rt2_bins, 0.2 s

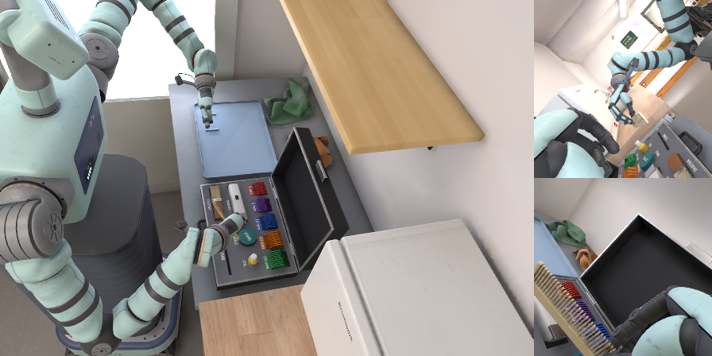R 417 -75 150, 9 32 -94, 73 62 28, 0, tips 13 33 104, 18 45 105, 3 43 106. L 327 251 192, 10 -46 -88, -18 86 -47, 30, tips 13 -10 91, 13 -68 92, 5 -37 62. Base. Camera 381 -592 1061, 11 60 -79, 99 -3 12

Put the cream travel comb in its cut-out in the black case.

0 127 114 120 107 140 89 255 128 128 128 128 128 128 128 128 128 128 128 128 128 129 129 160 128 128 128 128 128 128 128 128 128 128 128 128
